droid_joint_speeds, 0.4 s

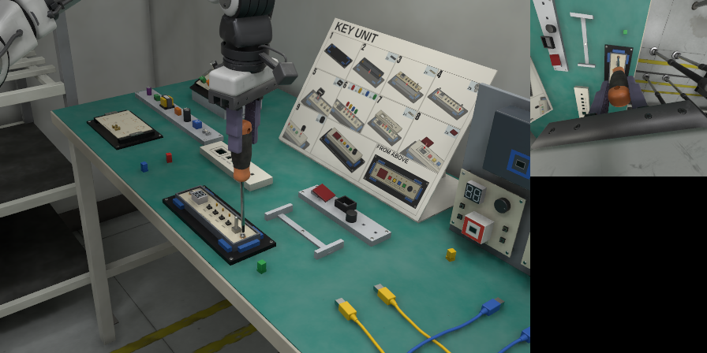R joints -23 108 84 117 70 88 -24, 565 -259 203, -1 2 -100, -94 -33 0, 31. Torso joints 640. Base. Camera 101 -936 602, 52 70 -49, 81 -59 2

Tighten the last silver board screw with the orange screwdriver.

[-0.03, 0.02, 0.02, 0.00, -0.04, -0.07, -2.13, 0.80, 0.003, 0.000, 0.000, 0.000]
